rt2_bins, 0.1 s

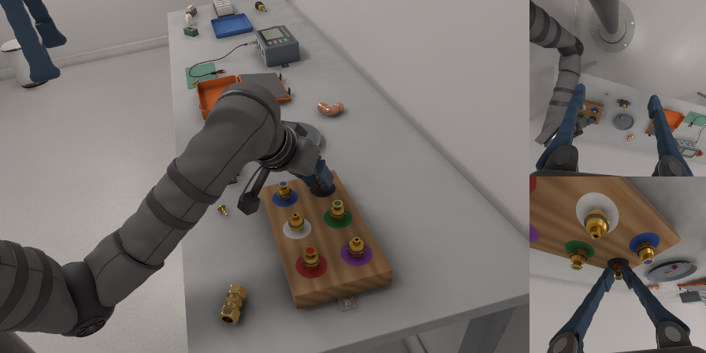R 605 -269 70, 59 6 -80, -20 98 -7, 15. L 340 -20 351, 0 0 -100, 41 91 0, 124. Camera 210 -630 522, 47 62 -63, 72 -68 -13

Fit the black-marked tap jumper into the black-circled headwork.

0 128 128 128 128 128 128 199 128 128 128 128 128 128 0
